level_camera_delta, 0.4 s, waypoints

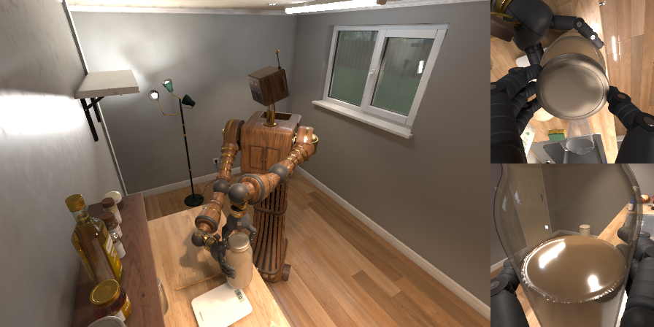R -26 864 673, 84 0 -54, -54 -2 -84, 107, tips 0 -62 145, 23 63 147, 0 63 147, -23 63 147. L -30 748 679, -1 100 -3, 100 1 9, 82, tips 0 50 145, 23 -44 147, 0 -49 147, -23 -43 147. Camera 1034, 0 50 87, 100 1 0

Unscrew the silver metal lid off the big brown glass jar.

R498497499500500500485t500538500i500477502m500477502r500477502 L499496502501405502486t500461492i500521497m500524498r500521497
